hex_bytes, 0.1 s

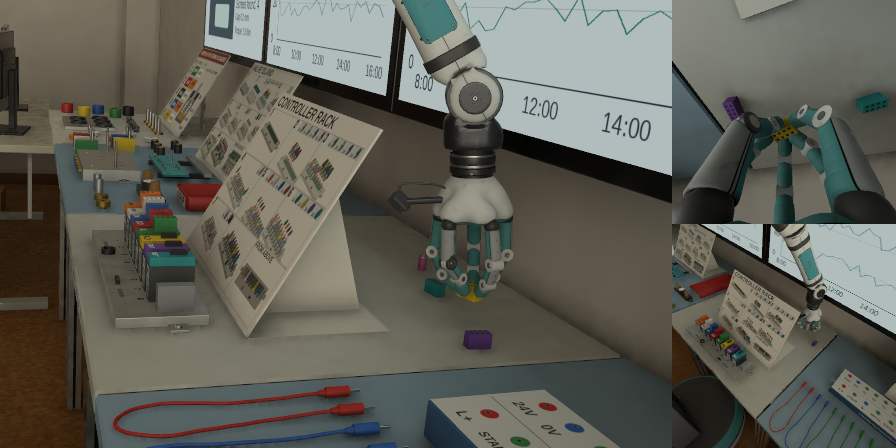R 214 320 1041, 12 99 -1, 75 -8 66, 11, tips 0 -14 147, 21 -6 145, 7 12 145, -7 11 146, -20 -6 145. Base. Camera 1160, 2 24 97, 100 -9 0

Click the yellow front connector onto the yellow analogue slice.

7D76CF78982B835736FFF8008008008007EF80A80E7FA80E800800800800800800800800800
